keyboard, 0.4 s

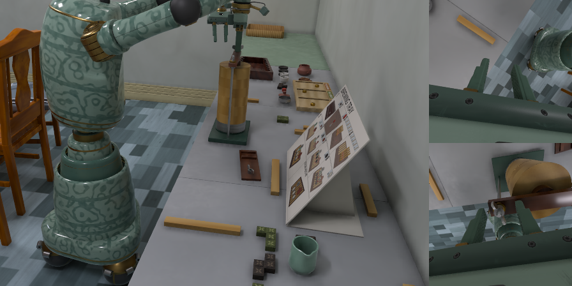R 100 303 1431, -1 100 -1, -6 -1 -100, 49. L 44 352 1804, 7 92 -37, -98 -1 -21, 38. Base. Camera 618, 2 44 90, 100 -4 0

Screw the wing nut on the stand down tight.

R> a1 w1 e20 x49
